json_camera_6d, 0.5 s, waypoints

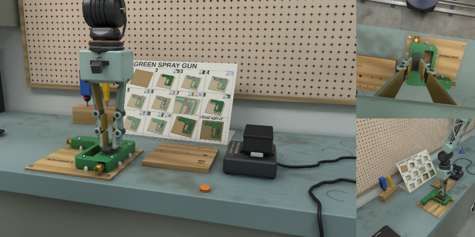R -188 56 897, -1 97 24, -96 -7 26, 25. Camera 349, 1 -97 -24
{"arm": {"position": [-0.188, 0.056, 0.897], "rotation": [-0.268, 0.224, -0.937, -0.963, -0.072, 0.259], "gripper": 0.025}}

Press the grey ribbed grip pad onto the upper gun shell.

{"arm": {"position": [-0.188, 0.057, 0.899], "rotation": [-0.270, 0.224, -0.936, -0.963, -0.071, 0.261], "gripper": 0.000}}
